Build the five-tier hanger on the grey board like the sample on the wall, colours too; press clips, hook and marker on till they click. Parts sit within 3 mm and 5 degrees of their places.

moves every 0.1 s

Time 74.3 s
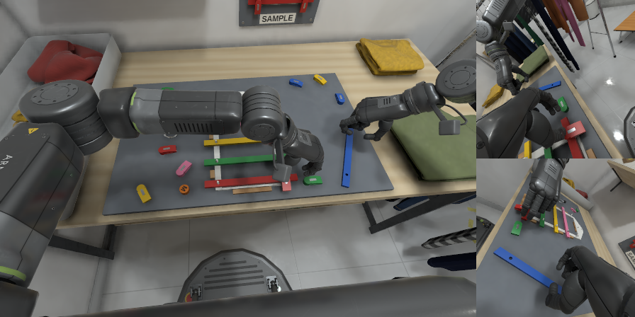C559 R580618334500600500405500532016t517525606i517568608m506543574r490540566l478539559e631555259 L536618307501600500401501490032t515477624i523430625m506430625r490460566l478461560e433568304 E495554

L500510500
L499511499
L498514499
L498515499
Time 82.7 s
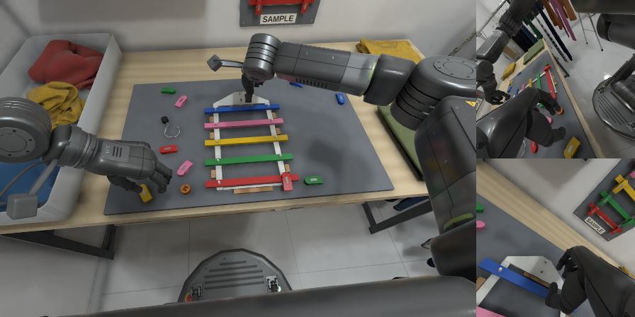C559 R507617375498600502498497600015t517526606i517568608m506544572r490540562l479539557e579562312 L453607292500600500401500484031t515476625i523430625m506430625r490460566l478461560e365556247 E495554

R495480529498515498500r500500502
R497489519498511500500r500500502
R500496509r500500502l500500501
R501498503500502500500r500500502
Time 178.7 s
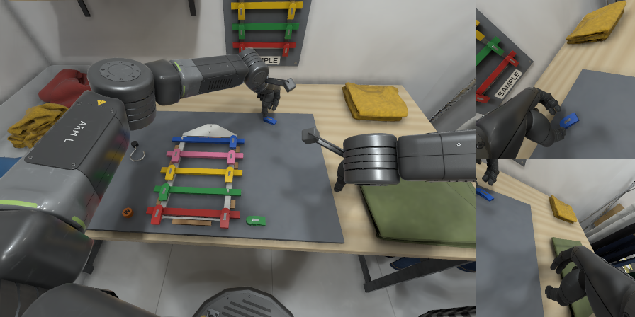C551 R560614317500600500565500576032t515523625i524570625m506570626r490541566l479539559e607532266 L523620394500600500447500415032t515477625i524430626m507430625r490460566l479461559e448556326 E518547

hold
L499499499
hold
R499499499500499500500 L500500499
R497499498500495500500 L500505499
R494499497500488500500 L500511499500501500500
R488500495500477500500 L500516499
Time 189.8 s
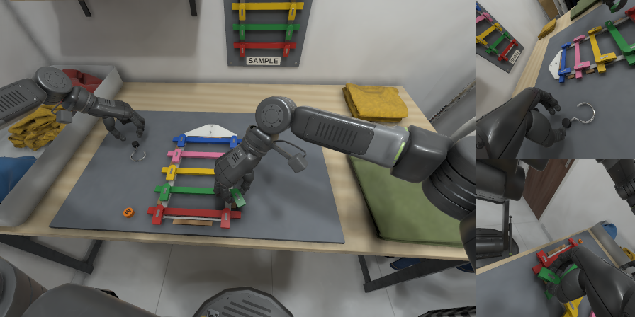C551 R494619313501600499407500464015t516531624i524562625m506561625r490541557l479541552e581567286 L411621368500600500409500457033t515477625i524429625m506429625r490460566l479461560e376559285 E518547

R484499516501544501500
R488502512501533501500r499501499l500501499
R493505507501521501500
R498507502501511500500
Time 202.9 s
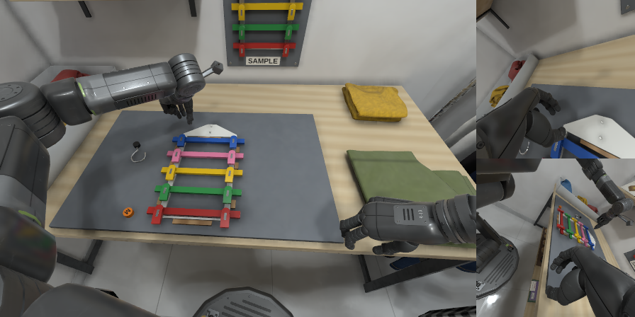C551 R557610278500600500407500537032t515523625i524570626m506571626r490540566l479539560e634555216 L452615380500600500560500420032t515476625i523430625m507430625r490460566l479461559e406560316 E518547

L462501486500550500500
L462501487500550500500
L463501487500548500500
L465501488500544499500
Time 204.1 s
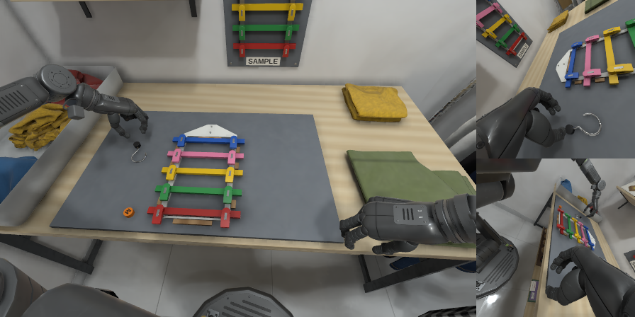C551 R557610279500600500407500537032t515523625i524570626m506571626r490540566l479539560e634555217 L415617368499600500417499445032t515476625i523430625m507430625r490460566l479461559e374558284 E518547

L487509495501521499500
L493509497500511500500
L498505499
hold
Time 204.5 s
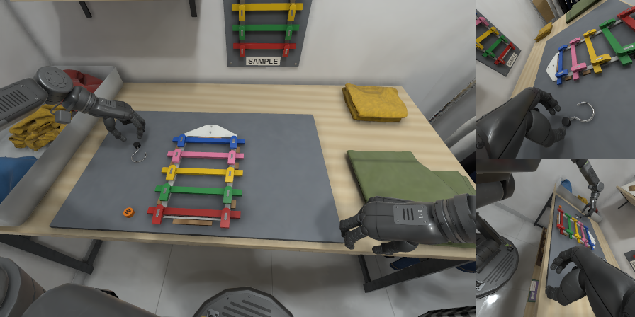C551 R557610279500600500407500537032t515523625i524570626m506571626r490540566l479539560e634555216 L411621367500600500408500462032t515476625i523430625m507430625r490460566l479461559e376559286 E518547

L501500499
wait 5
L502498500
hold
hold
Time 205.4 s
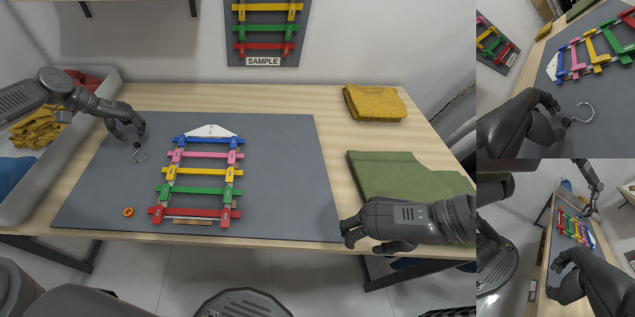C551 R557610279500600500407500537032t515523625i524570626m506571626r490540566l479539560e634555217 L411621367500600500408500462032t515476625i523430625m507430625r490460566l479461559e376559287 E518547

hold
L502505500500501500500
L503512500500502500500
L503517500
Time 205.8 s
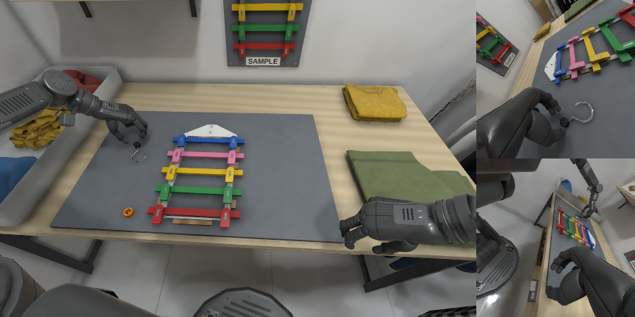C551 R557610279500600500407500537032t515523625i524570626m506571626r490540566l479539560e634555217 L412624367500600500407500463032t515476625i523430625m507430625r490460566l479461559e376560287 E518547

L502517500t500496500i500503500m500503500e502501503
L501514500t500494500i500505500m500505500e502500503
L500509500i500505500
L500504499t500495500i500505500m500505500
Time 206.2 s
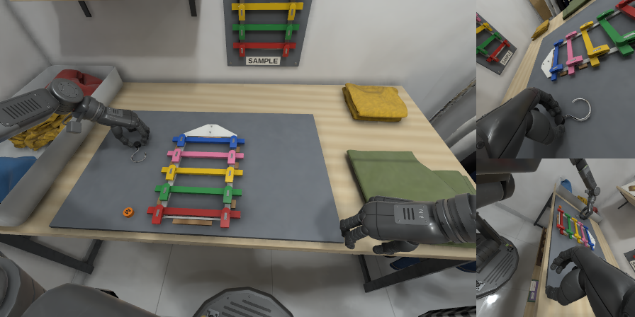C551 R557610279500600500407500537032t515523625i524570626m506571626r490540566l479539560e634555216 L412629367500600500407500463022t515471625i523434625m507434625r490460566l479461559e377561289 E518547

Lt500495500i500505500m500505500
Li500505500m500505500
Lt500494500i500506500m500505500
Lt500498499i500501500m500505500
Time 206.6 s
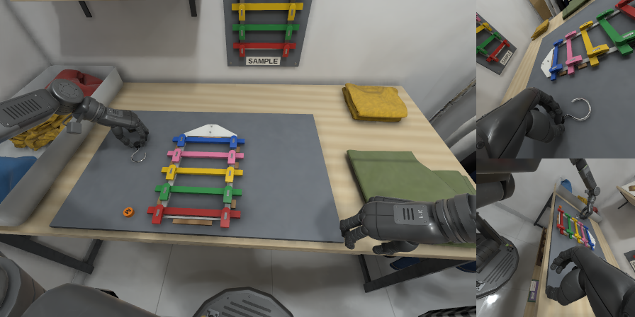C551 R557610279500600500407500537032t515523625i524570626m506571626r490540566l479539560e634555217 L412629367500600500407500463016t515470625i524439626m507439625r490460566l479461559e377561289 E518547

Lt501493498i500503499m500502499
L500495499t502485495i499506497m499504497r500500498l500500498
L500488499500499500500t502478493i498509497m499507496r500500497
L504479501501494500500t502478492i498510496m499508496l501500497
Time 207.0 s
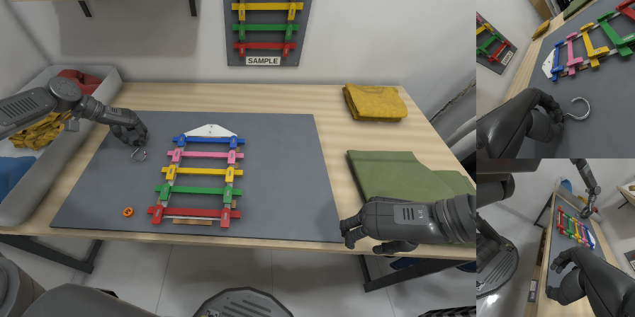C551 R557610279500600500407500537032t515523625i524570626m506571626r490540566l479539560e634555216 L412628367500600500407500463013t515468624i524439625m506440625r490460564l479461558e377560288 E518547

L510475502500488500500t502480493i498511496r500500497
L518477505500478500500r500500497l501499498
L524483507500469500500l501500498
L528490508500465500500r500500497l500500498
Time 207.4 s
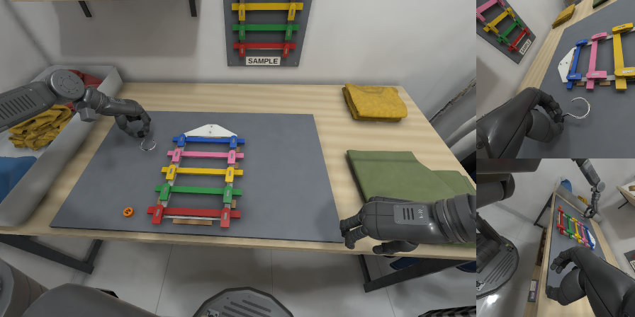C551 R557610279500600500407500537032t515523625i524570626m506571626r490540566l479539560e634555217 L418620369499600500421499439012t514467624i524439625m506440625r490460561l479460555e374558284 E518547

L528495508500465500500
L527498508500467500500r500499497l500500498
L526499508500467500500
L526499508500467500500
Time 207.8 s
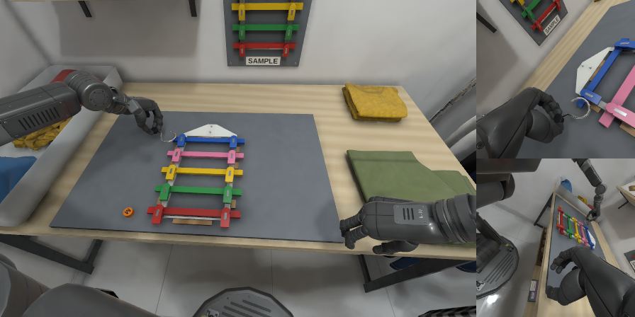C551 R557610279500600500407500537032t515523625i524570626m506571626r490540566l479539560e634555217 L430619373499600499462499407012t515467624i524439625m506440625r490459558l479461553e376558287 E518547

L528499509501463500500r500499498l500499499
L531498510501459500500
L534498511501455500500
L537499512500452500500i498512496r499499499l500499499
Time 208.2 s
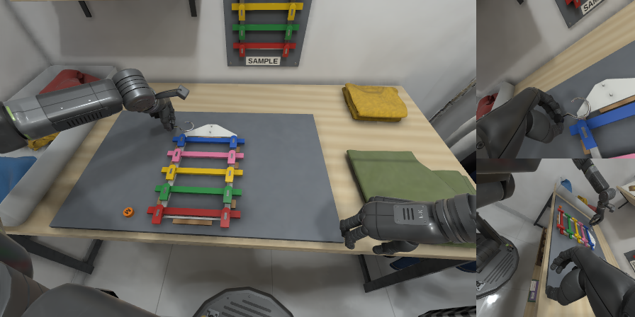C551 R557610279500600500407500537032t515523625i524570626m506571626r490540566l479539560e634555217 L443618377500600500519500402012t514467624i524439625m506440625r490459556l478460552e385560299 E518547

L539499513500449500500
L539500512500449500500e567504549
L540499512500448501500e575502544
L538498512500449501500e580503536
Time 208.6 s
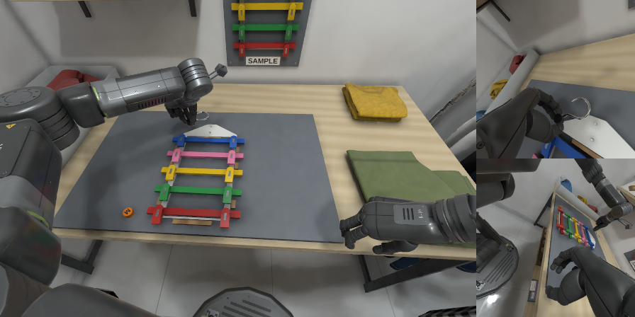C551 R557610279500600500407500537032t515523625i524570626m506571626r490540566l479539560e634555216 L458618382500600500578500438012t514467624i524439625m506440625r490458556l478459551e410563318 E518547

L538499510500451500500e581506527
L534499509500454500500
L527501507500464500500
L518504504500475500500
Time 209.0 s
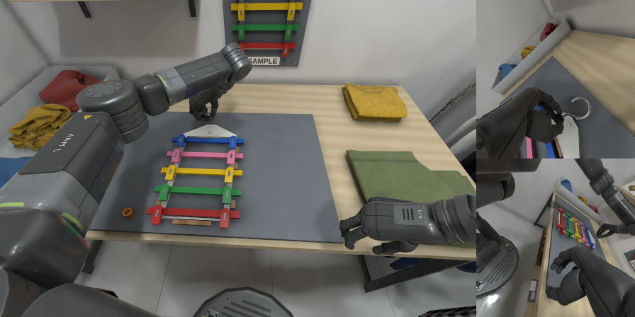C551 R557610278500600500407500537032t515523625i524570626m506571626r490540566l479539560e633555216 L471619386500600500600500491012t514467624i524439625m506440625r490458556l478459551e440565325 E518547

L508507502500487500500
L502507501
L499505500
L499503500501500500500
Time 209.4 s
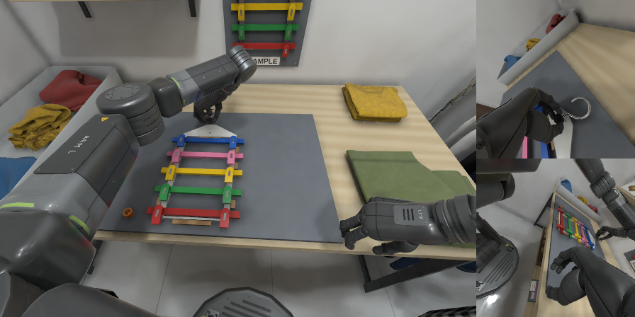C551 R557610278500600500407500537032t515523625i524570626m506571626r490540566l479539560e634555216 L473622386500600500600500498012t514467624i524439625m506440625r490458556l478459551e448567325 E518547

hold
L499499499500500500500
hold
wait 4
L498499499
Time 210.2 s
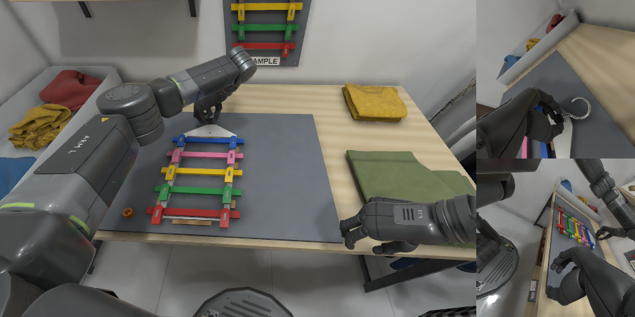C551 R557610278500600500407500537032t515523625i524570626m506571626r490540566l479539560e633555216 L472622386500600500600500498012t514467624i524439625m506440625r490458556l478459551e448567325 E518547

hold
L498500499
hold
hold
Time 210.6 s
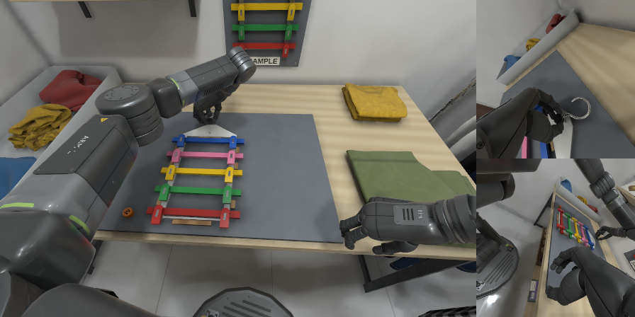C551 R557610278500600500407500537032t515523625i524570626m506571626r490540566l479539560e633555216 L472622386500600500600500498012t514467624i524439625m506440625r490458556l478459551e447567325 E518547

L499499500501500500500
L499500499505501499500
L499501498508503499500
L499501498508503499500
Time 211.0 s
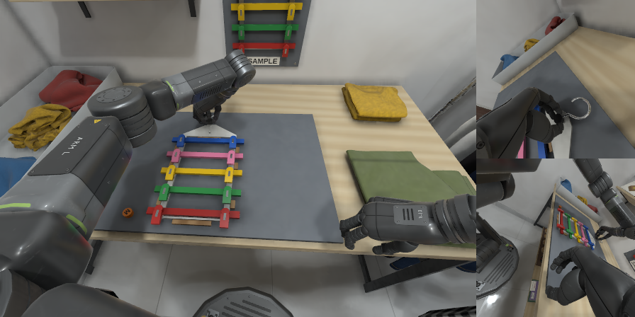C551 R557610278500600500407500537032t515523625i524570626m506571626r490540566l479539560e633555216 L472623386501600506600499496012t514467624i524439625m506440625r490458556l478459551e443568325 E518547

L499500499505502500500
L499502499503501500500
L500504499t502482494i497513496r500499500
L499506499
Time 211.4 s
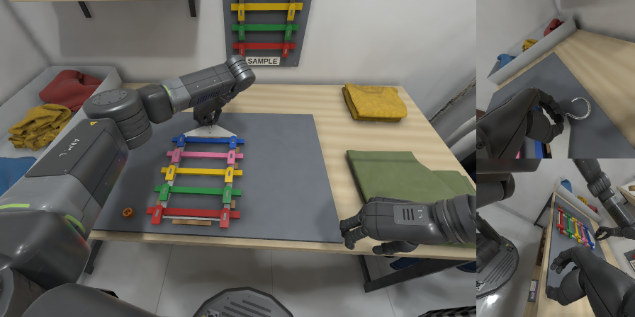C551 R557610278500600500407500537032t515523625i524570626m506571626r490540566l479539560e633555216 L472624386501599511600500494012t514467624i523439626m506440625r490458556l478459551e441569325 E518547

L499507500
L499507499
L500505499
hold
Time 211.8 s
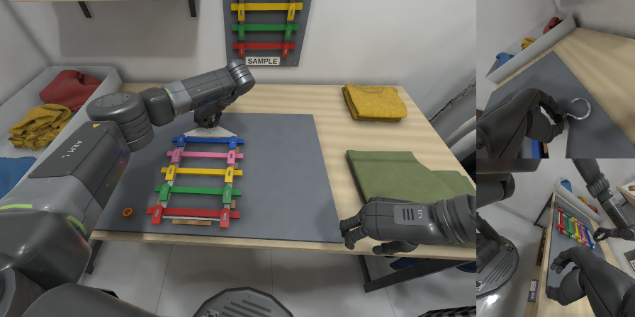C551 R557610278500600500407500537032t515523625i524570626m506571626r490540566l479539560e633555216 L472627386501599511600500494012t514467624i523439626m505440624r490457556l478459551e441570325 E518547

hold
hold
L499499500t501486495i499510496m500505498
L499500500t500495499i500503499m500502500
Lt500501500i500499500m500499500
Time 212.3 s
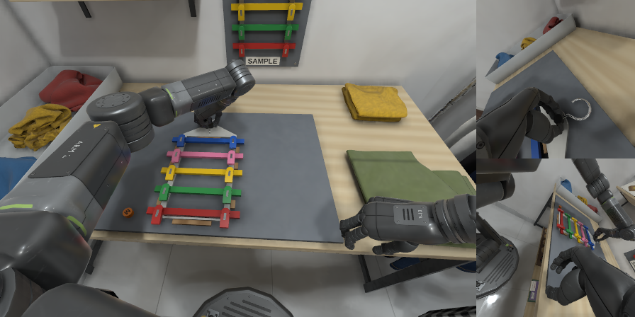C551 R557610278500600500407500537032t515523625i524570626m506571626r490540566l479539560e633555216 L472627387501599511600500494013t514468624i523439625m505440624r490457556l478459551e442571325 E518547

Lt501501500i499498500m500499500
L499498499t501501500i499498500m500498500
L499497499t501502500i500497500m500497500
Lt500505500i500494500m500494500r500501501l500501501
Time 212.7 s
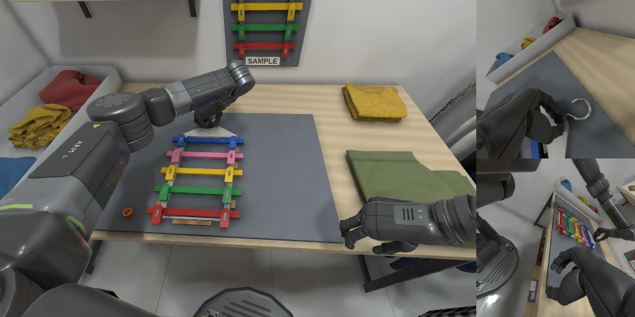C551 R557610278500600500407500537032t515523625i524570626m506571626r490540566l479539560e633555216 L472627386501599511600500494018t514470625i523436626m505438625r490457556l478459551e441571325 E518547

Lt500508500i500493500m500492500r500501502l501502503
Lt500506500i500495500r500502506l501502505
Lt501503500m501496501r500501504l501501503
Li501499500r500503504l500500502
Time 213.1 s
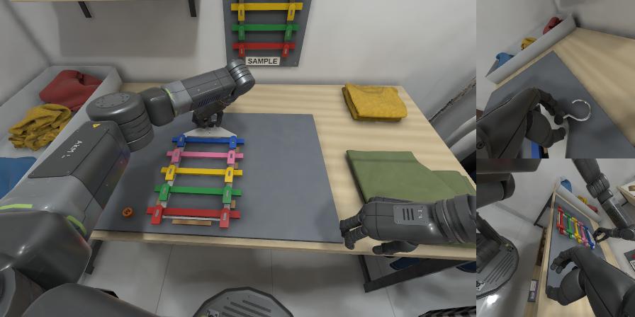C551 R557610278500600500407500537032t515523625i524570626m506571626r490540566l479539560e633555216 L472627386501599511600500494032t514477625i523430626m506430625r490459561l479461555e441570325 E518547

L499496499r500502503l500500502
L499492499r500501503
L498488500499500500500
L494487501497500500500r500499502l501500502
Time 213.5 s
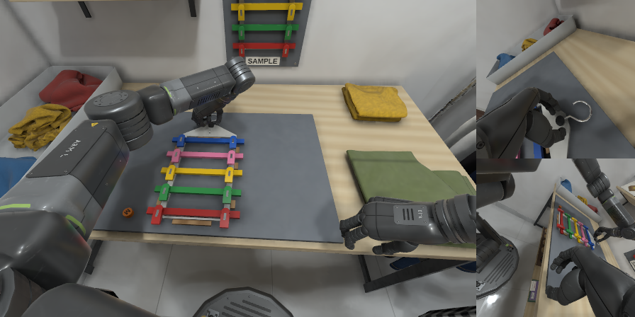C551 R557610278500600500407500537032t515523625i524570626m506571626r490540566l479539560e633555216 L472624386501599511600500494033t515477625i524429626m506429626r490461564l478461557e441569325 E518547

L489489502495500500500
L485494502493500500500
L485499502493500500500r500499501l500500501
L490503501495500501500e502496500
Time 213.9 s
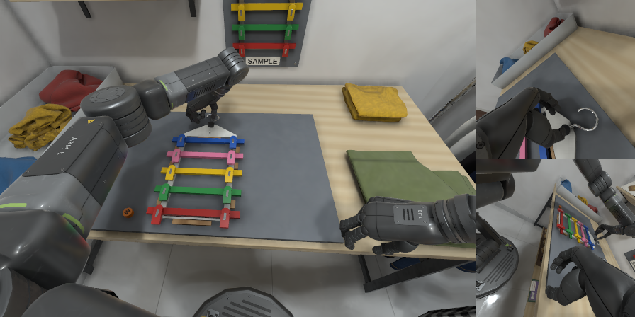C551 R557610278500600500407500537032t515523625i524570626m506571626r490540566l479539560e634555216 L467622387501600502600499494033t515477625i524429626m506429626r490460566l479461559e441568325 E518547

L495505500
L498505498
L498506497
L498508497
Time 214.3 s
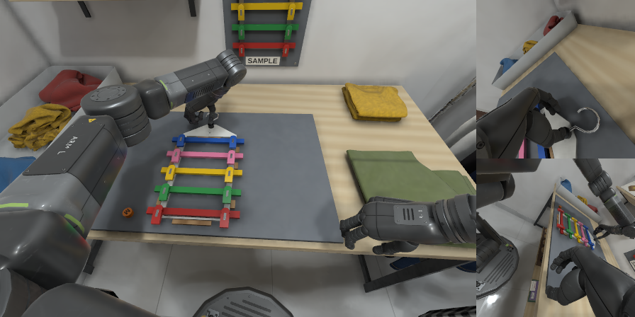C551 R557610278500600500407500537032t515523625i524570626m506571626r490540566l479539560e633555216 L466624387500600501600500494033t515477625i524429626m506429626r490459566l478461559e441567325 E518547

L498511498
L498514499499500500500
L498516499t499500500
hold
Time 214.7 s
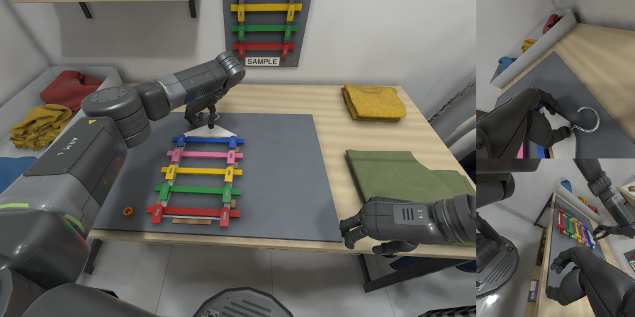C551 R557610279500600501407499537032t515523625i524570626m506571626r490540566l479539560e633555217 L466625388502600501600498494032t516476624i524429626m506429626r490459566l478461559e440568326 E518547

hold
hold
L496514498
L495514498
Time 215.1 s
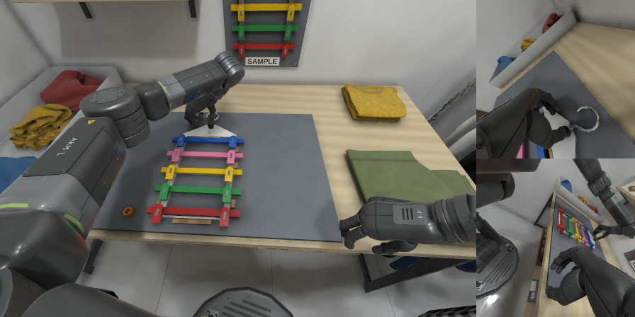C551 R557610279500600501407500537032t515523625i524570626m506571626r490540566l479539560e633555218 L466625388503600501600497494032t516476624i524429626m506429626r490459566l478461559e440568326 E518547

hold
Lt498501502
hold
Lt498500502
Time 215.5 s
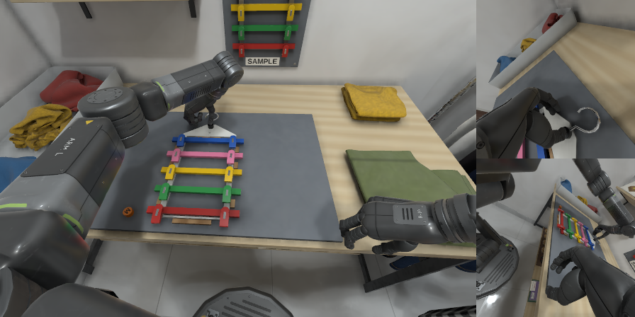C551 R557610279500600501407500537032t515523625i524570626m506571626r490540566l479539560e633555218 L465625388503600502600497494033t516478625i524429626m506429626r490459566l478461559e439568326 E518547

hold
L498509498
L498499498t498499500
L497491496499503503500
